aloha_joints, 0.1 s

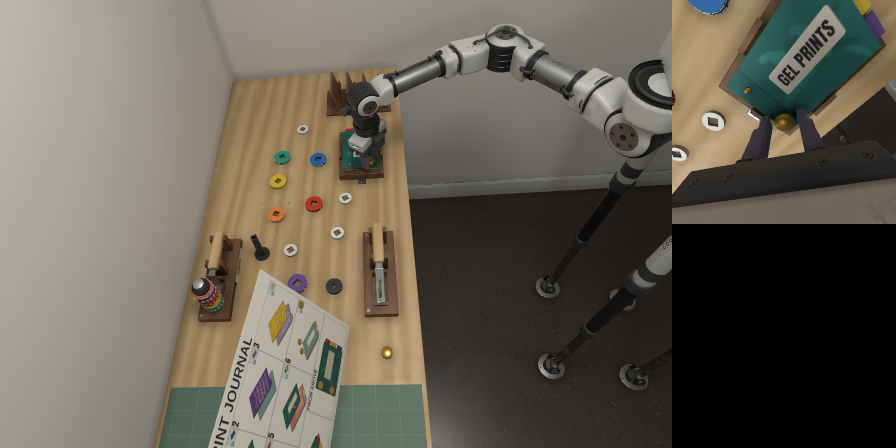R joints 48 90 -94 82 90 -88 -120, 820 -75 54, -2 -2 -100, -43 -90 2, 36. Torso joints 625. Base. Camera 640 749 1008, 20 -52 -83, -97 -20 -12
[0.839, 1.565, -1.637, 1.438, 1.567, -1.527, -2.095, 0.32, 0.625, 0.000, 0.000, 0.000]

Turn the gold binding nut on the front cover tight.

[0.843, 1.572, -1.638, 1.443, 1.575, -1.526, -2.500, 0.10, 0.623, 0.000, 0.000, 0.000]
